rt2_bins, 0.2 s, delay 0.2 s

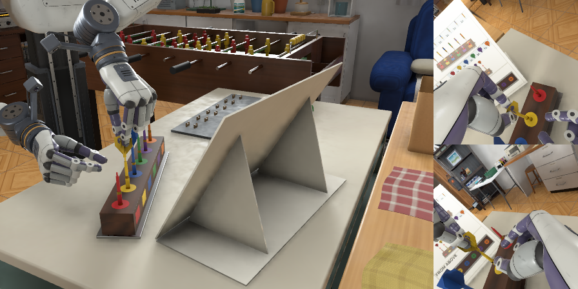R 583 -165 106, 63 73 -28, 76 -65 0, 7, tips 15 31 124, 15 63 126, 7 43 74, -10 40 66, -22 39 59. L 624 -119 155, 0 -7 -100, -99 -15 1, 0, tips 15 -32 124, 17 -46 124, 6 -45 63, -11 -43 56, -22 -42 51. Base. Camera 1279 -425 448, -72 57 -40, 62 78 0

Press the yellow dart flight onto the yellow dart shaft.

0 128 128 128 128 128 128 234 128 128 128 128 128 128 128 128 128 128 128 128 128 128 128 128 128 126 128 128 128 255 128 128 128 128 128 128 128 128 128 128 128 128 128 128 128 128 128 128
